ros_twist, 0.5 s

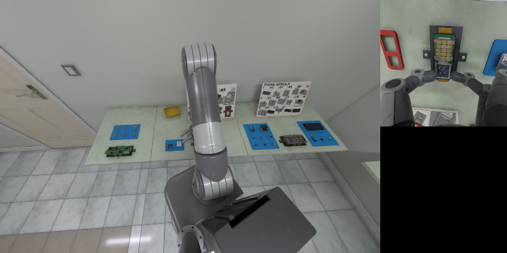R 414 -166 52, -4 -8 -100, 42 90 -9, 28, tips 0 -27 158, 30 122 159, 0 25 160, -30 125 157. Base. Head -28 55. Camera 4 123 917, 51 -27 -82, -47 -88 0

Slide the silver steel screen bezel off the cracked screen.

twist: {linear: {x: 0.000, y: -0.004, z: -0.005}, angular: {x: 0.09, y: -0.05, z: 0.00}}
gripper: {position: 0.029}
thumb: {thumb_x: 0.000, thumb_y: 0.000, thumb_z: 0.000}
index: {index_x: 0.000, index_y: 0.000, index_z: 0.000}
middle: {middle_x: 0.000, middle_y: 0.000, middle_z: 0.000}
ring: {ring_x: 0.000, ring_y: 0.000, ring_z: 0.000}
cmd_vel: {linear: {x: 0.000, y: 0.000}, angular: {z: 0.000}}
head: {pan: 0.00, tilt: 0.00}
